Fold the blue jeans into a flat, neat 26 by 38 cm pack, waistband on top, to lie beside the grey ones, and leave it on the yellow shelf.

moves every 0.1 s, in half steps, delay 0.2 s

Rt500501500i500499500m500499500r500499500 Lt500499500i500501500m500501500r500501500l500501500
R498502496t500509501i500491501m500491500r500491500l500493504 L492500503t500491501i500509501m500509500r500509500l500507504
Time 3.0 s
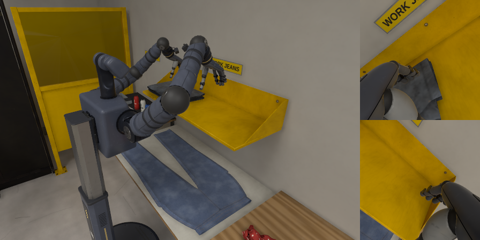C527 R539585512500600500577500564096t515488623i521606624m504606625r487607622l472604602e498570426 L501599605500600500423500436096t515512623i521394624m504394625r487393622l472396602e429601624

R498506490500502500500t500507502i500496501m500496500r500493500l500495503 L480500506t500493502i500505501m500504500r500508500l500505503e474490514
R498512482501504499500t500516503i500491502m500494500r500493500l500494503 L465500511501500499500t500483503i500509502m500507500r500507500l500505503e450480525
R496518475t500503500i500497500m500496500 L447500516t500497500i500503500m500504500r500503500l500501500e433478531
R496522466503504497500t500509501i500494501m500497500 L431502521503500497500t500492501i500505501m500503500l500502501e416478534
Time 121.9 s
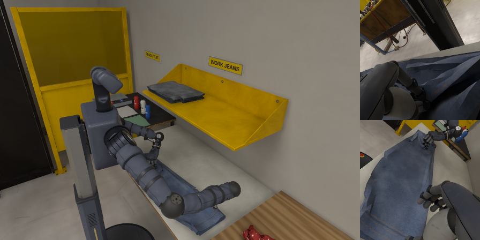C527 R542731467494600507444491583060t515509625i521584625m504584625r487585621l473587609e496670407 L451762581495599488537512592000t515465626i519450625m509450627r487453621l472451609e392694620

Li501515493
hold
Lt503463483i498515493
L500496500
L500490500500502500500
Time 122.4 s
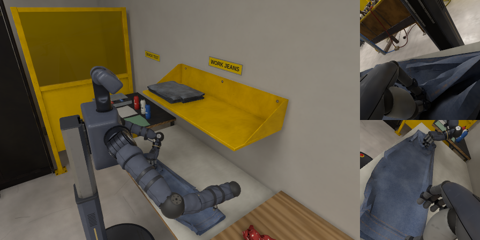C527 R542731467494600507444491583060t515509625i521584625m504584625r487585621l473587609e496670407 L451762581495599488537512592000t516465626i521451625m509450627r487453621l472451609e392694620

L499482499503504500500
L498474496503504500500
L498466493503506500500
L495460487503508497500
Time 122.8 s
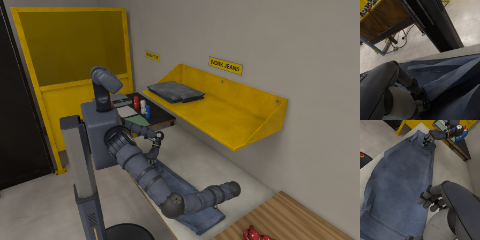C527 R542731467494600507444491583060t515509625i521584625m504584625r487585621l473587609e496670407 L450759581495599490538511592000t516465626i521451625m509450627r487453621l472451609e392694621

L492462479507512495500
L488470472511520494500
L484478464512522492500
L483482460514522491500
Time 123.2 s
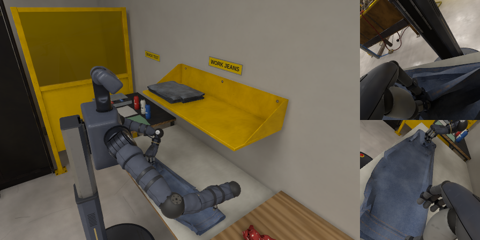C527 R542731467494600507444491583060t515509625i521584625m504584625r487585621l473587609e496670407 L449751578497600494546506589000t516465626i521451625m509450627r487453621l472451609e392692623

L481490458514522491500
L477496457514524491500
L477506457512524490500
L480516460512522490500
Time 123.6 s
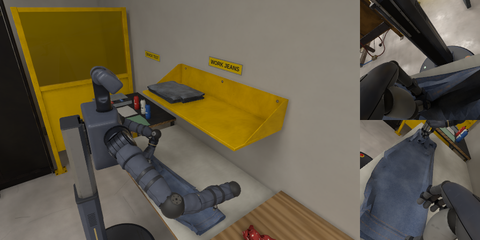C527 R542731467494600507444491583060t515509625i521584625m504584625r487585621l473587609e496670407 L445748568505600506562492578000t516464626i521451625m509450627r487453621l472451609e394693622

L480522463512522490500
L479526464510522490500
L479526470508518491500
L481524477507514493500
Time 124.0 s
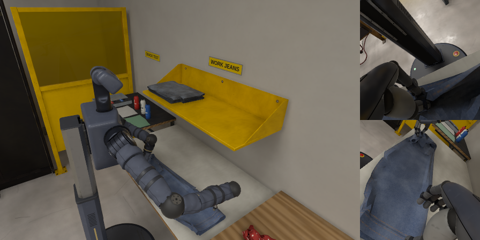C527 R542731467494600507444491583060t515509625i521584625m504584625r487585621l473587609e496670407 L441753561515598513573481565000t516464626i521451625m509450627r487453621l472451609e395696618

L485520484504512496500
L491516489501508496500
L495512493500504497500
hold
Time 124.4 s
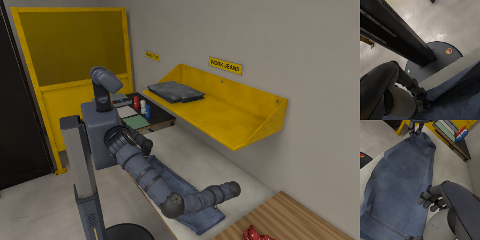C527 R542731467494600507444491583060t515509625i521584625m504584625r487585621l473587609e496670407 L438757557519597515577476558000t516464626i521451625m509450627r487453621l472451609e395698616

L499500499
hold
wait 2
L500506503497502506500
L500512506493502510500
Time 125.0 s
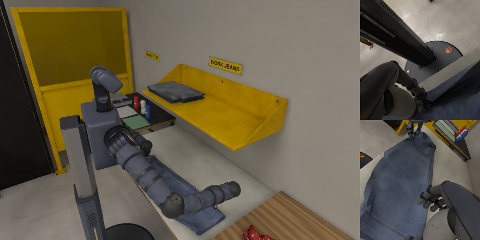C527 R542731467494600507444491583060t515509625i521584625m504584625r487585621l473587609e496670407 L437758556520597515578475558000t516464626i521451625m509450627r487453621l472451609e395699615

L502514507491500513500
L502512507491500513500
L502508504
hold
